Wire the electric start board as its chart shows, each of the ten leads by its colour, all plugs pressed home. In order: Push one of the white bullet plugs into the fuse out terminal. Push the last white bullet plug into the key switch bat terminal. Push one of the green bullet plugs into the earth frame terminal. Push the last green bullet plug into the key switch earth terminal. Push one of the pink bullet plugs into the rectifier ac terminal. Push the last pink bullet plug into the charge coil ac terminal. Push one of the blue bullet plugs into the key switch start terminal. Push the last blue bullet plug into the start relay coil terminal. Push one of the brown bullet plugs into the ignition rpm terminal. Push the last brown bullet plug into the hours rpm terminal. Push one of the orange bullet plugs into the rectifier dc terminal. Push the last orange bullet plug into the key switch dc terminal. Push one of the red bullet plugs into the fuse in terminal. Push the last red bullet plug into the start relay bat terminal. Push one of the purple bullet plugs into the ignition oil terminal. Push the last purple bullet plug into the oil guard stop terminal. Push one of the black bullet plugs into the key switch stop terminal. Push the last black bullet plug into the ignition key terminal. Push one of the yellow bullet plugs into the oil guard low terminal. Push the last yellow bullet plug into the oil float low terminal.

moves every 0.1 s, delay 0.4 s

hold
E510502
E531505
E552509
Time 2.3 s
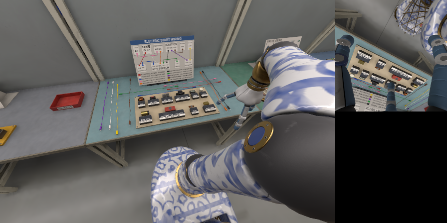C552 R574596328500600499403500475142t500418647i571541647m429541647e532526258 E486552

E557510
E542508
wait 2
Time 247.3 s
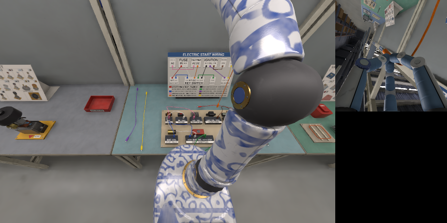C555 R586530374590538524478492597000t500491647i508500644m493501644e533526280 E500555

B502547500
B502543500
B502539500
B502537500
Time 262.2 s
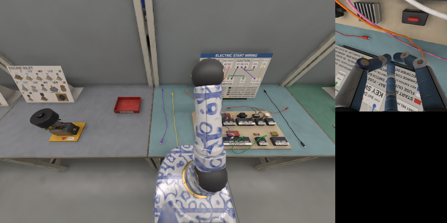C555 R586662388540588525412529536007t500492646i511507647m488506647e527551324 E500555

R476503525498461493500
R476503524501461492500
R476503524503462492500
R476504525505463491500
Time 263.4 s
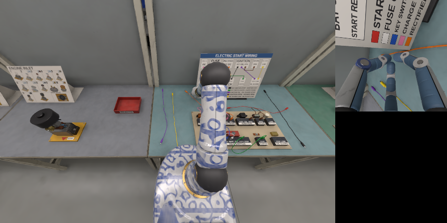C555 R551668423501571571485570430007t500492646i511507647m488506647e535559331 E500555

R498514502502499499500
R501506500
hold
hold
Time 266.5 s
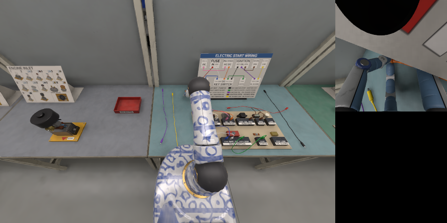C555 R543684439490561579508579439010t500492646i514507646m485507645e532581343 E500555

Ri490497493m508499495
Ri491500495m508501496
Rt500502500i491500496
Rt500503501i492500497
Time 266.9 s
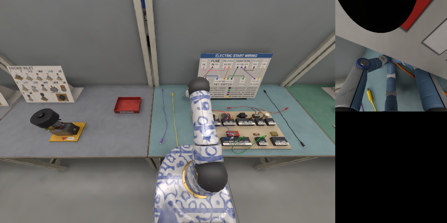C555 R543685438490561578508579439002t500491647i508504643m491504644e532582343 E500555

hold
hold
Rt500500498i490497494m510499495
Rt500499497i488496493m511498495
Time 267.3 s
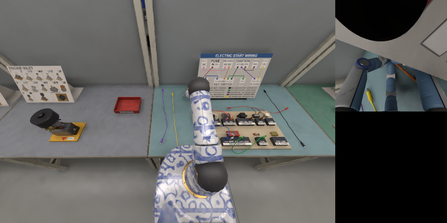C555 R543685439490561578508579439002t500492647i508504643m491505644e532582343 E500555

Rt500499496i487496492m512497494
Rt500500496
Rt500502498
R500497500t500502501m511499495e505497499
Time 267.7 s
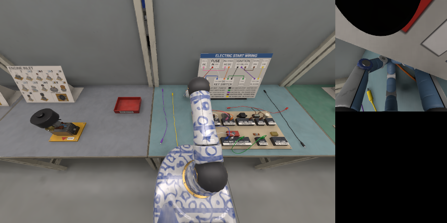C555 R543685438490561578508579439002t500491647i508504643m492505643e532582343 E500555

R500492500
R501485500
R500480500t500502503
R500483500
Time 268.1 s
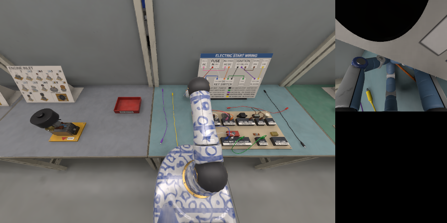C555 R543684438490561578508579439001t500491645i507503643m492504644e532581343 E500555

R500488500t500502503
Rt500502500i488496492
R500498500
Rt500500496i488495492
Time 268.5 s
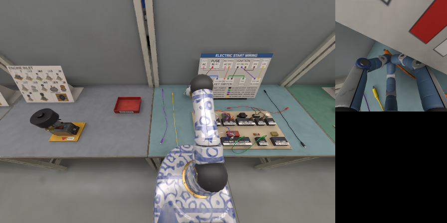C555 R543677438490561578508579439001t500492648i507504643m492505644e533576341 E500555

hold
hold
Rt500501500
hold
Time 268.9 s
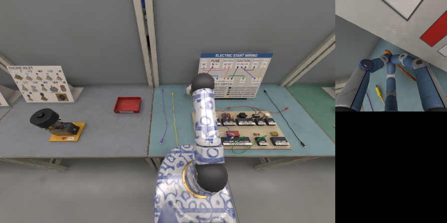C555 R543676438490562578508579439001t500492647i507504643m492504644e534575340 E500555

hold
R499499497
R499497492t500502500
R498494485t500502499
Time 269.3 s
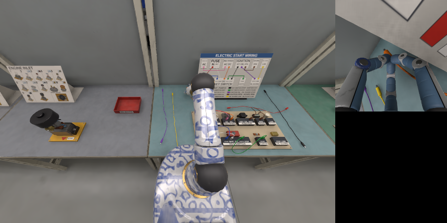C555 R543676438490562578508579439001t500491647i507504643m492504644e534575340 E500555

R497492480
R496491475
R496487471499500500500
R501480468496502501500
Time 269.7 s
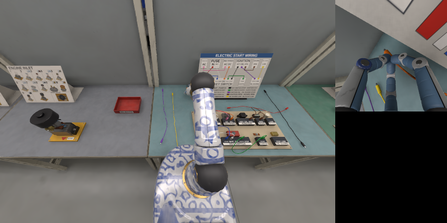C555 R543675435490561578508579439001t500492647i507504643m492504644e532572339 E500555

R506474467492506501500
R513468467486512501500
R518465467481518501500
R524467466479522501500
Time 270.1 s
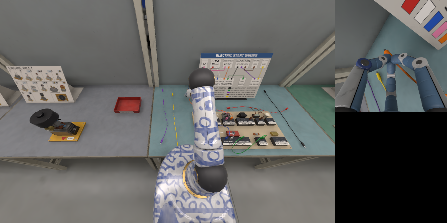C555 R542669423491563577507578437001t500492647i507504643m492504644e529562333 E500555

R527472466479525501500
R528479464481527501500e526482475
R529485461483529502500e511488482
R528491460487529505500e506491486
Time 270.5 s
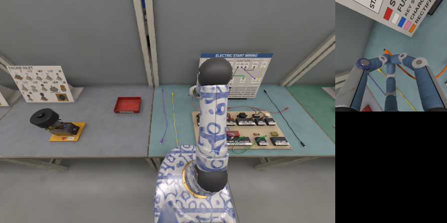C555 R550656408506579561488561422001t500492647i507504643m492504644e536544318 E500555

R530495460491530508500
R532498459495531511500
R531500460498531513500
R532500460500531515500
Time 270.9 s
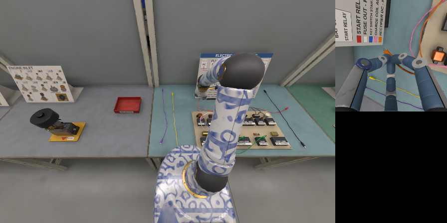C555 R562650391522591535454541421001t500492647i507504643m492504644e543538309 E500555

R531499460501530516500
R531499459502529517500
R530500459502529518500
R530500460502528519500
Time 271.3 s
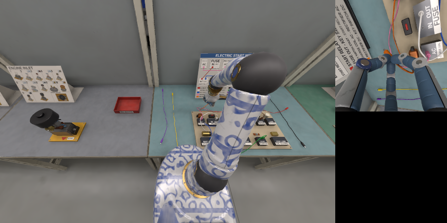C555 R575650374517596523418527450001t500492647i507504643m492504644e550535301 E500555

R531500460502527520500
R531500459501526521500
R531501459500525522500
R532502459499524522500
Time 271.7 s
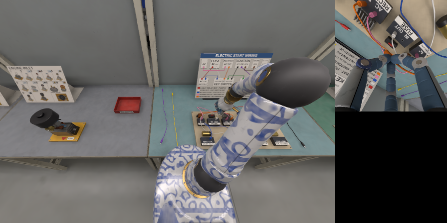C555 R587649357501598522401504490001t500492647i507504643m492504644e559532291 E500555

R533504457499523521500
R533507455498521520500
R532510455498518520500
R527516463498514516500
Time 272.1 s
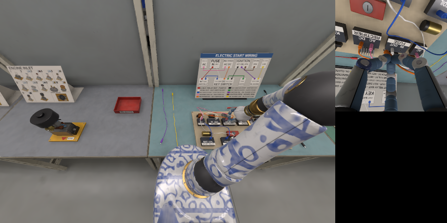C555 R602650337477594527410469531001t500492647i507504643m492504644e570534283 E500555

R520521474498509510500
R510519485498504505500
R503512495
R500505499
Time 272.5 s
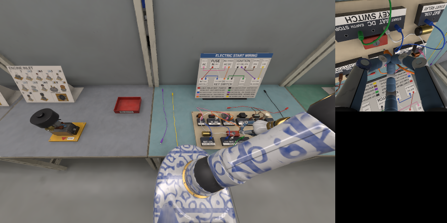C555 R613654322462587532429451551001t500492647i507504643m492504644e584541278 E500555

hold
hold
hold
hold
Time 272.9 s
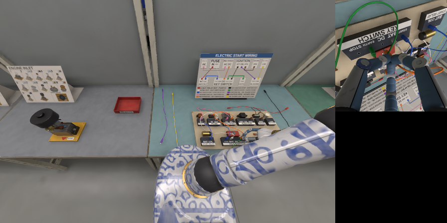C555 R616659318459586532434448554001t500492647i507504643m492504644e590546277 E500555

hold
hold
hold
hold
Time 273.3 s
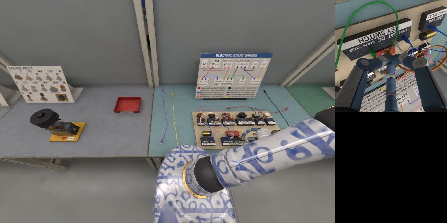C555 R616659318460586532433448554001t500492647i507504643m492504644e590545277 E500555

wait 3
R499505500500501500500
R498509501
R497512501
R497513502500501499500
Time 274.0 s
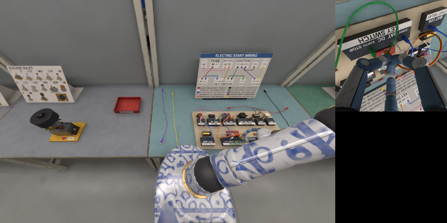C555 R616659318460586532433449554001t500492647i507504643m492504644e590545277 E500555

R497510503
R498506504
R499504505e501502506
R499504505
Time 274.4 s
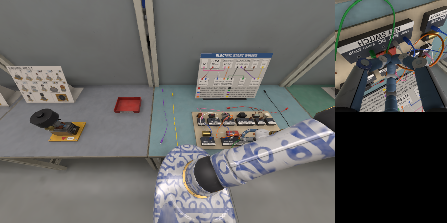C555 R615663318460586533434449555001t500492647i507504643m492504644e592547278 E500555

R499504504
R499504504
R499505504
R500505504
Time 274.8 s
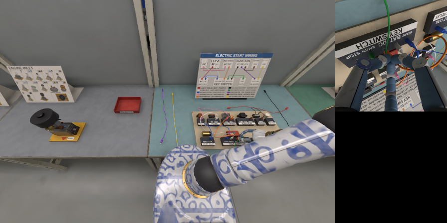C555 R614667320461586533434449555001t500492647i507504643m492504644e593548280 E500555

R502503502
R503503499
R504503496
R504503496
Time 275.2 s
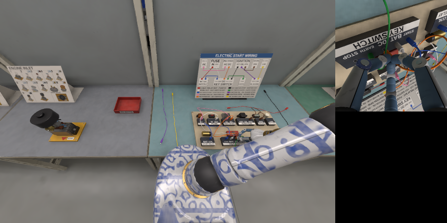C555 R614668322461586533434449555001t500492647i507504643m492504644e594550281 E500555

R503503497t500499500
hold
hold
hold
